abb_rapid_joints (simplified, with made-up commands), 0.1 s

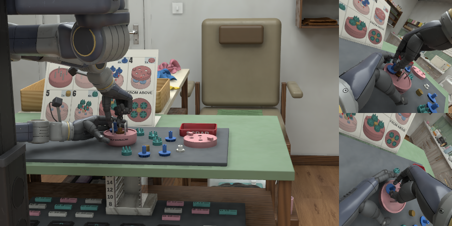R joints -62 86 105 90 -84 -37 -2, 559 -131 78, 1 0 -100, 89 -47 1, 9, tips 15 30 124, 15 64 125, 6 44 74, -10 40 66, -21 39 59. L joints 8 27 -45 60 116 -30 -28, 539 -137 52, -12 -96 -26, -97 17 -18, 96, tips 15 21 118, 21 -115 119, 4 -115 120, -12 -116 116, -28 -111 97. Torso joints 619. Base. Camera -1136 -505 485, 97 12 -22, 12 -99 -1
T_ROB_R: MoveAbsJ [-62.3,86.0,105.5,90.0,-84.0,-37.1,-2.0], v10, fine, tool0;
T_ROB_R: g_MoveTo 9.2;
T_ROB_R: Set_thumb [15.1,29.7,124.3];
T_ROB_R: Set_index [15.2,64.0,125.0];
T_ROB_R: Set_middle [6.3,43.7,74.1];
T_ROB_R: Set_ring [-9.9,40.2,65.9];
T_ROB_R: Set_little [-21.5,39.3,59.4];
T_ROB_L: MoveAbsJ [7.9,26.9,-45.2,59.8,115.5,-30.0,-28.2], v10, fine, tool0;
T_ROB_L: g_MoveTo 96.0;
T_ROB_L: Set_thumb [14.7,20.6,117.7];
T_ROB_L: Set_index [21.1,-115.0,119.1];
T_ROB_L: Set_middle [4.1,-115.0,120.5];
T_ROB_L: Set_ring [-12.5,-115.5,116.5];
T_ROB_L: Set_little [-27.7,-111.1,97.5];
Set_torso [618.6];
Set_base [0.0,0.0,0.0];

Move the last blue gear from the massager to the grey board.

T_ROB_R: g_MoveTo 2.7;
T_ROB_R: Set_thumb [15.1,34.2,124.3];
T_ROB_R: Set_index [15.2,61.0,125.0];
T_ROB_R: Set_middle [6.3,43.6,74.1];
T_ROB_R: Set_ring [-9.9,40.4,65.8];
T_ROB_R: Set_little [-21.2,39.4,59.4];
T_ROB_L: Set_thumb [14.6,20.8,117.6];
T_ROB_L: Set_index [20.9,-115.1,118.8];
T_ROB_L: Set_ring [-12.4,-115.5,116.4];
T_ROB_L: Set_little [-27.9,-112.3,96.4];
